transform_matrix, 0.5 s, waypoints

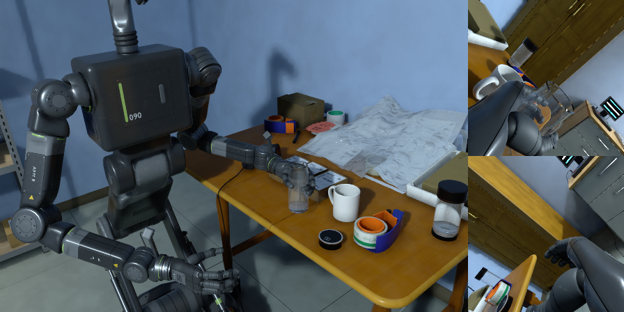R 417 0 70, 20 98 -4, 98 -20 0, 81, tips 15 -1 124, 21 95 125, 4 94 125, -13 95 122, -28 96 107. L 337 327 132, 76 -64 -10, -64 -76 -4, 34, tips 15 -26 122, 21 -90 128, 3 -61 125, -12 -75 122, -28 -81 109. Camera 1086 -403 725, -75 51 -42, 58 81 -7
right matrix: 0.009 0.979 0.205 0.417 0.041 -0.205 0.978 0.000 0.999 -0.001 -0.042 0.070; gripper: 0.081; thumb: 0.015 -0.001 0.124; index: 0.021 0.095 0.125; middle: 0.004 0.094 0.125; ring: -0.013 0.095 0.122; little: -0.028 0.096 0.107
left matrix: 0.053 -0.644 0.763 0.337 -0.092 -0.764 -0.639 0.327 0.994 -0.036 -0.100 0.132; gripper: 0.034; thumb: 0.015 -0.026 0.122; index: 0.021 -0.090 0.128; middle: 0.003 -0.061 0.125; ring: -0.012 -0.075 0.122; little: -0.028 -0.081 0.109

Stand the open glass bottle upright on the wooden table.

right matrix: 0.011 0.979 0.204 0.417 0.042 -0.205 0.978 0.000 0.999 -0.002 -0.043 0.070; gripper: 0.080; index: 0.021 0.094 0.125; little: -0.027 0.096 0.107
left matrix: 0.057 -0.643 0.764 0.336 -0.096 -0.765 -0.637 0.326 0.994 -0.037 -0.105 0.114; gripper: 0.019; thumb: 0.015 -0.052 0.115; index: 0.020 -0.083 0.128; middle: 0.005 -0.048 0.120; ring: -0.012 -0.074 0.121; little: -0.028 -0.077 0.110
